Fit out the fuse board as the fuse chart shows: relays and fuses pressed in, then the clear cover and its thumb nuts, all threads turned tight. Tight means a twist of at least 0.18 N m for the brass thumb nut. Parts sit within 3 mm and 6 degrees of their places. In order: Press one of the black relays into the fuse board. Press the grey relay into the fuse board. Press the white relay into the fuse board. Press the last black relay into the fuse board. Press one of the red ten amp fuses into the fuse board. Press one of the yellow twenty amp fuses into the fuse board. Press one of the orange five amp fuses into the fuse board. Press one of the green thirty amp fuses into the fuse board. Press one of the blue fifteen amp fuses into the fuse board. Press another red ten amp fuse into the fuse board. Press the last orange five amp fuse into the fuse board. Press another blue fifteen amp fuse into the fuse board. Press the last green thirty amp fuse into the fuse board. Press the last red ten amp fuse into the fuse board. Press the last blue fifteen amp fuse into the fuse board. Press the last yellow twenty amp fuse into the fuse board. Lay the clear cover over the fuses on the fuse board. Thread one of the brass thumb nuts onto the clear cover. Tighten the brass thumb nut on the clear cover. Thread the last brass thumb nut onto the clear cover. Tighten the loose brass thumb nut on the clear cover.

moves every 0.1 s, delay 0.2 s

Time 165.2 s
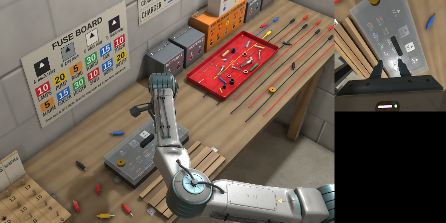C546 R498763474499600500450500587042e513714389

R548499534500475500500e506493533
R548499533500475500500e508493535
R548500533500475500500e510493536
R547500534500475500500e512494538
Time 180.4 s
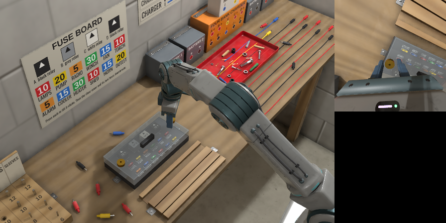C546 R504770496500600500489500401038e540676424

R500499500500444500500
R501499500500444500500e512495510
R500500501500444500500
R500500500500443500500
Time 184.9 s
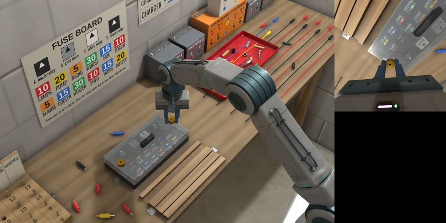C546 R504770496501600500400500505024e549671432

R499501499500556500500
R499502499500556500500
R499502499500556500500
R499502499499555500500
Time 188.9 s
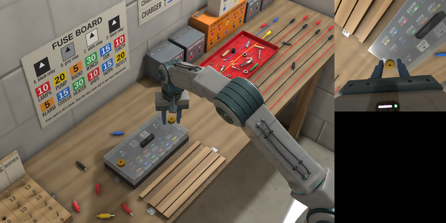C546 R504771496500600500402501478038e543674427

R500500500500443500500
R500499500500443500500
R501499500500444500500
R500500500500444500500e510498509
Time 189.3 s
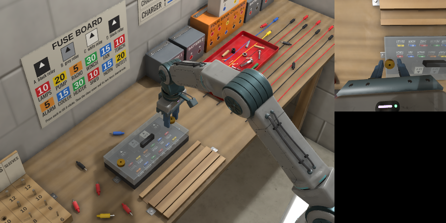C546 R504771496500600500451500413038e549672432

R500500500500444500500
R500500500501444500500
R500499501501444500500
R500500500500444500500
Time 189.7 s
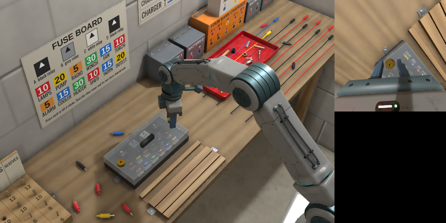C546 R504771496500600500531500405038e553671436

R500500500500444500500
R501500500500444500500
R500499500500444500500
R500500500500444500500
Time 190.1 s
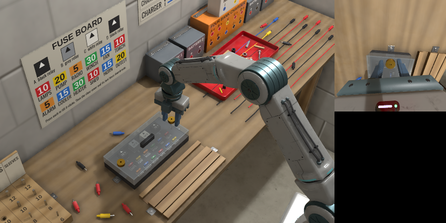C546 R504771496500600500591500458038e559671441

R500500500500443500500
R501500500500447500500
R500500500500459500500
R500501500500470500500e514505514
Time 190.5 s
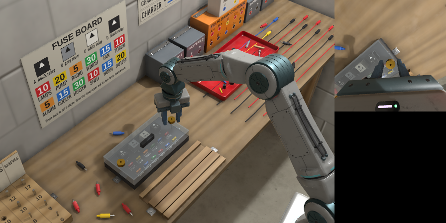C546 R504771496500600500592500540038e564671447

R500501499500475500500e526513526
R501501500500476500500e536523537
R501499502500483501500e530522531
R500498502500493501500
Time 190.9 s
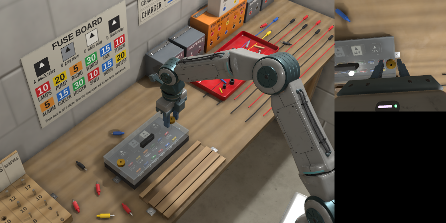C546 R504771496501600500560500580038e571674454

R499499499
hold
hold
hold
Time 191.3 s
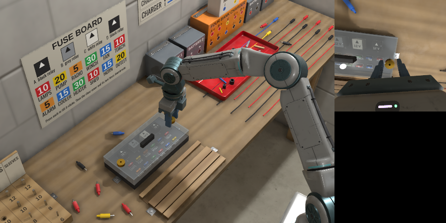C546 R504771496500600500547500588038e579680462

R500500499500500500462
hold
R500500500
hold
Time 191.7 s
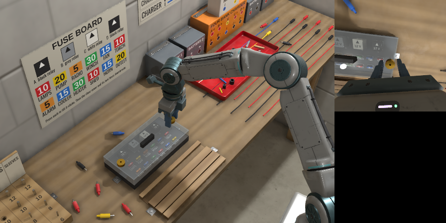C546 R504771496500600500547500588029e579680461

R500500500500507500500
R500500500500527500500
R500500500500546500500
R500500500499554500500
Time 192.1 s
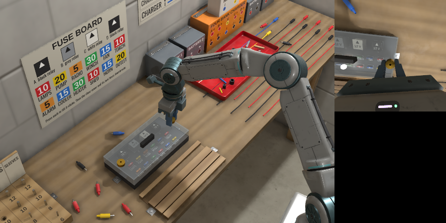C546 R504771496500600500551500586024e578680461

R500500500499556500500
R500500500500556500500
R500500500500556500500
R500500500500555500500
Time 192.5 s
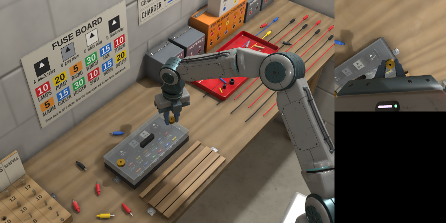C546 R504771496500600500592500540024e574676457

R500500500500555500500
R500500500500556500500
R500501500500556501500
R500501500500555501500
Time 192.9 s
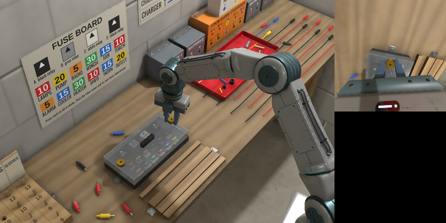C546 R504771496500600500587500451024e569673452

R500501500500555500500
R500501500500556500500
R500501500499556500500e491499492
R500501500499556500500
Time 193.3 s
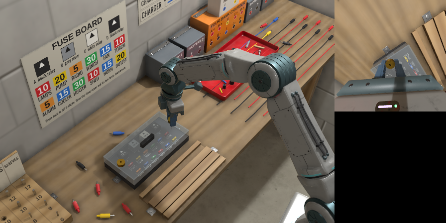C546 R504771496500600500523500403024e564671447

R500501499499556500500
R500501499500555500500
R500501499500555500500
R500501499500556501500
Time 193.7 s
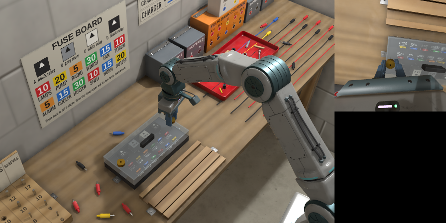C546 R504771496500600500444500417024e560671442

R500501499500556501500
R500501499499555500500
R499501499499555500500
R499501499499556500500
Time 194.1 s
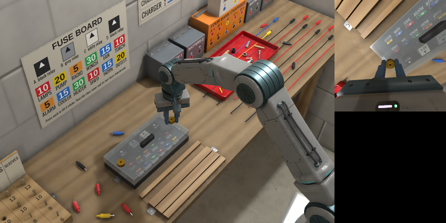C546 R504771496500600501401500485024e555671437

R499501499500556501500
R499502499500555501500
R499502499500555500500
R499502499500556500500
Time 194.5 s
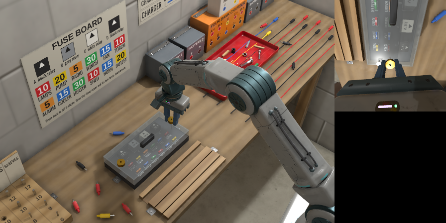C546 R504771496500600500421500562024e550672433

R499502499500556500500
R499502499500555500500
R499502499500555501500
R499502499499556501500
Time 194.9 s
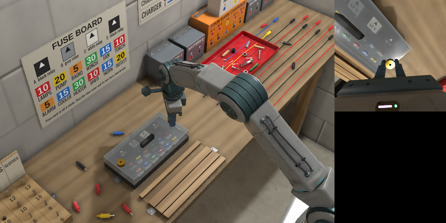C546 R504771496500600500492500600024e544674428

R499502499499552500500
R499502499500540500500
R499502499500529500500
R499502499499525500500
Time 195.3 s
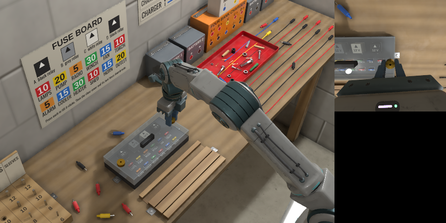C546 R504771496500600500566500575024e539677424

R500503499499524500500e482517488
R499503499499517500500e477522483
R499503499500508500500
hold
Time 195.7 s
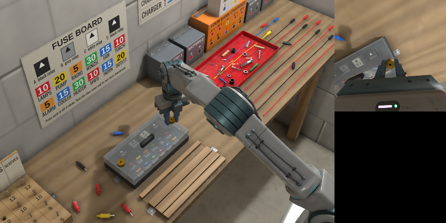C546 R504771496500600500590500543024e535680421

hold
R499503499500499500514
hold
hold
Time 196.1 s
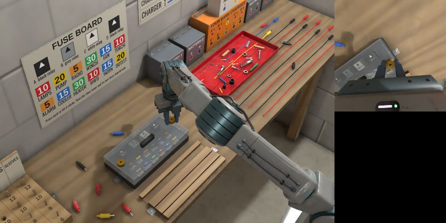C546 R504771496500600500593500536024e531683418

hold
R500502500500494500500
R500502500500475500500
R500501500500457500500
